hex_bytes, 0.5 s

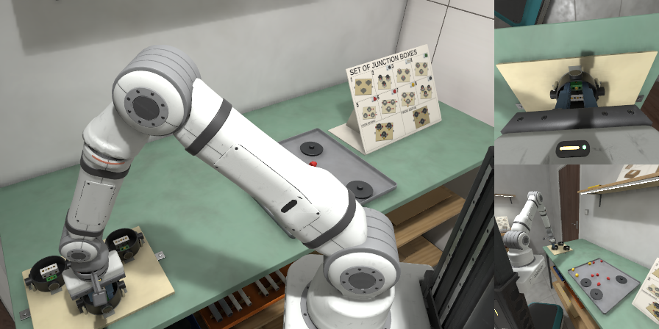R -323 784 543, -8 99 12, -85 0 -53, 21. Base. Camera 824, 0 60 80, 100 0 0

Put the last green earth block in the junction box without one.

80C802841800800800FFF800800800
